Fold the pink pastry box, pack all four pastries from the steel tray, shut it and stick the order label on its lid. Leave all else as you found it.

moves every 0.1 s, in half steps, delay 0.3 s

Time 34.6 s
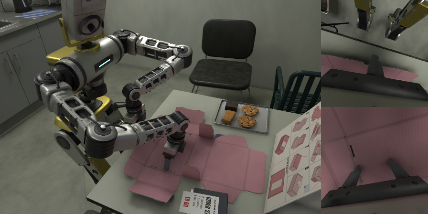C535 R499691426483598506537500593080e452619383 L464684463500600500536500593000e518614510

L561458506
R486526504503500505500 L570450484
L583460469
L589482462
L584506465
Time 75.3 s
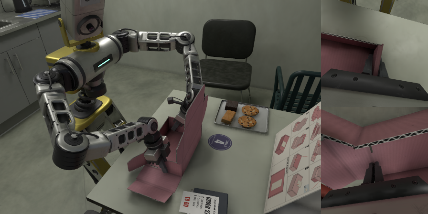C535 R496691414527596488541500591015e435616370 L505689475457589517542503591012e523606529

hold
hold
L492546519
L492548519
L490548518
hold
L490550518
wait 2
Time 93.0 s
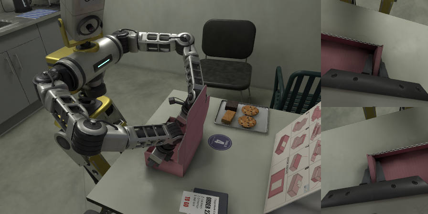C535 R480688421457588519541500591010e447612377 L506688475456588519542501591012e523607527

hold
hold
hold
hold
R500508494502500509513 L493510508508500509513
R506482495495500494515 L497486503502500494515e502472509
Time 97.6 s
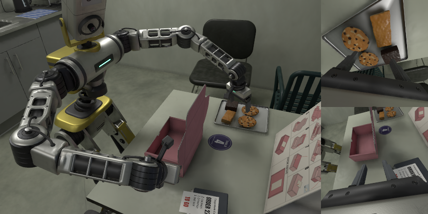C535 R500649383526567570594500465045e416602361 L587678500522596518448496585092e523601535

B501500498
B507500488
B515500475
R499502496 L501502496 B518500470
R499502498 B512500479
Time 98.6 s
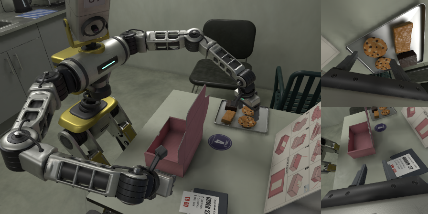C535 R497649374531567568591500458045e412602359 L592678484523596516454496589092e532601523

hold
L505512497497500495500
L507526496496500493500
L504540499498500493500
L502548499
L500542500
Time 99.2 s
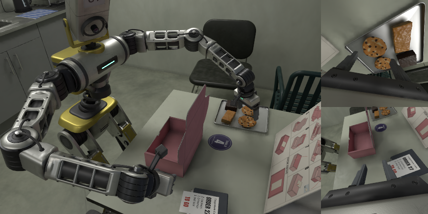C535 R497649375531567568591500459045e412602359 L593679484525596515454498589092e532601524

L500530500
L500516500
hold
hold
L500500500500500500497
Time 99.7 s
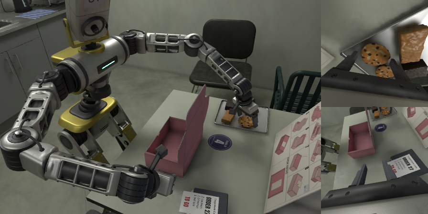C535 R497649375531567568591500459045e412602359 L593689484528595514454500589092e531607522

hold
L500500500500500500497
hold
L500500500500500500497
hold
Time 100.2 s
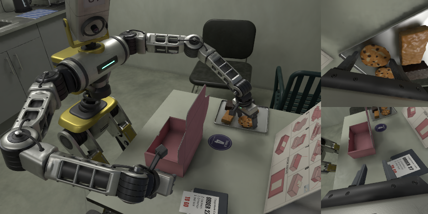C535 R497649375531567568591500459045e412602359 L593690484528595514454500589089e531607522

L500500500500500500497
hold
L500500500500500500497
L500500500500500500497
L500500500500500500497
hold
hold
hold
L500500500500500500497
hold
L499500502
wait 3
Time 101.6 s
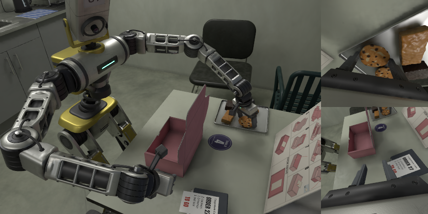C535 R497649375531567568591500459045e412602359 L593690484528595514454500589083e531607522

L500490500
L500474500
L500440500
L498410501
L485400508499502502500
L469414520499506502500
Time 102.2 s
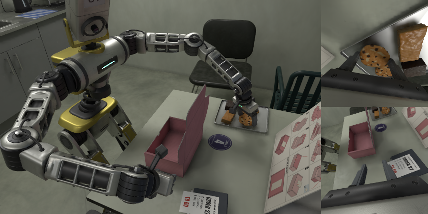C535 R497649375531567568591500459045e412602359 L593686484528595515454500589083e532606523

L445448538500512500500
L423480554500516500500e483464597
L413498559499516502500e477486602
L411502559501518502500e471504602
L411502559502518501500
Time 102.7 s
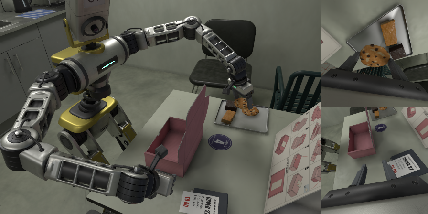C535 R497649375531567568591500459045e412602359 L584666490529595512460500592083e531591537

L410500556500518500500
L404502546499520502500e457524585
L401504531501522502500e463528566
L402502500502524501500
L407502468502524501500
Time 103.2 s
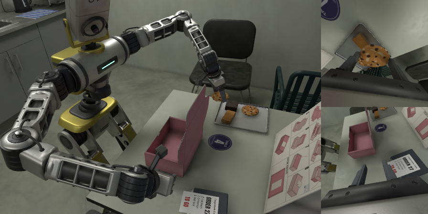C535 R497649375531567568591500459045e412602359 L560666505531595507476501597083e522591564

L420502438502522501500
L433502417500520500500e543480427
L442502409499520502500e544478409
L447500407499520502500e540482397
L447498405499518502500
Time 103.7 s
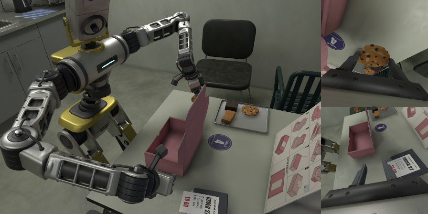C535 R497649375531567568591500459045e412602359 L536666498532595501497500600083e520594569

L448500403500518500500
L450500403500518500500
L449500405499518502500
L449500405498518501500
L447500405498518499500e491498397
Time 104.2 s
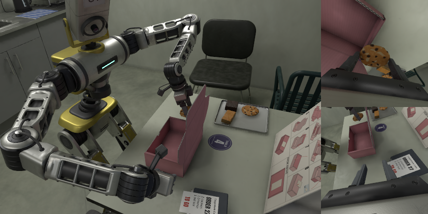C535 R497649375531567568591500459045e412602359 L523666475531595496513500599083e530590541

L447500405500520500500e483500397
L447498405500520500500e477504403
L449500407500518500500e472506408
L453500413498516499500
L469500445498512501500
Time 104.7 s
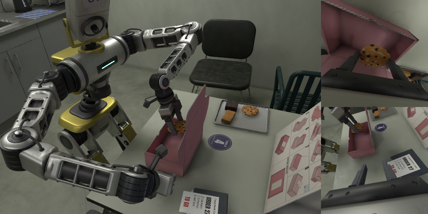C535 R497649375531567568591500459045e412602359 L508666447529595491531499595083e529590512

L489500482
hold
hold
L502546501
L501590502
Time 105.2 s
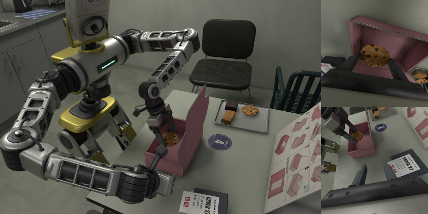C535 R497649375531567568591500459045e412602359 L499666432528595488541500591083e523592496

L499600502
L500580500
L500556500
L499536502
L499520502
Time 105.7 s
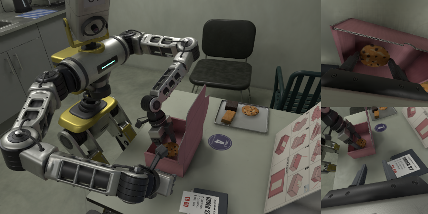C535 R497649375531567568591500459045e412602359 L500681432528595487541500591083e523600494

L500510500500500500510
hold
hold
hold
hold
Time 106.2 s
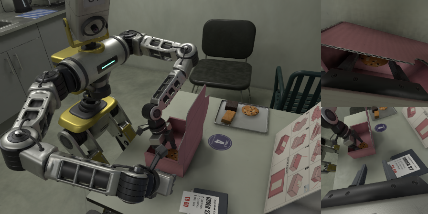C535 R497649375531567568591500459045e412602359 L500690433528595487541500591093e522606492

hold
L500454500
L500408500
L501390502
L505398512500496500496
L518424539499486504500
L529454569497474510500
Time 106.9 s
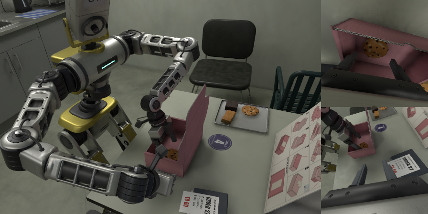C535 R497649375531567568591500459045e412602359 L500677433528595487541500591093e523600494

L539480591498468514500
L542494596498466514500
L541502598497464511500e518498614
L541502598497464511497
L542500596498464512500
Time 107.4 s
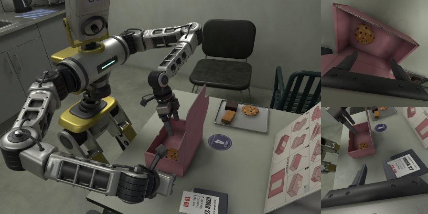C535 R497649375531567568591500459045e412602359 L507663448523597490522505597093e529590511

L542502596498464514497
L540502596496464513500
L542500594497466511497
L545502587498466512500
L550504578498464512497e460508582
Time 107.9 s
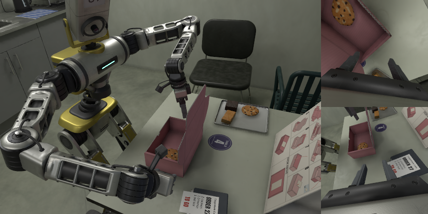C535 R497649375531567568591500459045e412602359 L518663475514599493488509599083e530592543

L558508564497464511500
L565510549497466511497
L572514532498466514500
L578516517496464513497
L587520501497464511500
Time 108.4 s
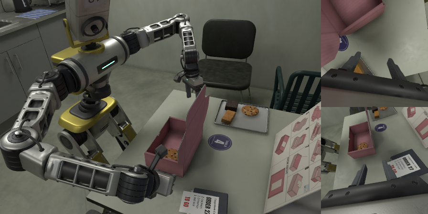C535 R497649375531567568591500459045e412602359 L531664495506600492456509589074e520596569

L593522491497466511497
L596524481497466511500
L594524478497466511497
L584520479497470510500
L566516482496478505497e519504449
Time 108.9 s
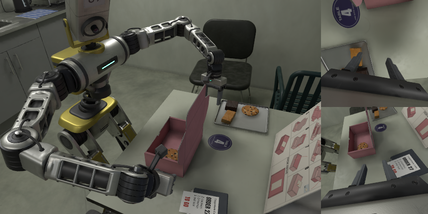C535 R497649375531567568591500459045e412602359 L554669497496599489428505570068e522598566

L543512488497486503500e513502464
L525506493499490502497e506504479
L511504497
L505500497500500500497
hold
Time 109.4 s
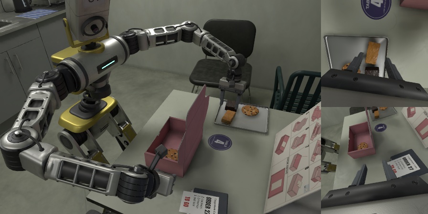C535 R497649375531567568591500459045e412602359 L572674493491598485415500552059e528601552

hold
L502526499
L502550499500502500500
L502560499
L502554501
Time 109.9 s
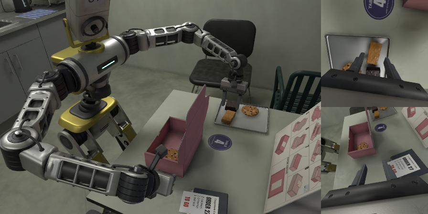C535 R497649375531567568591500459045e412602359 L573674493491598485414500552056e529601550

L500542500
L500528500
L500514500
L500508500
hold
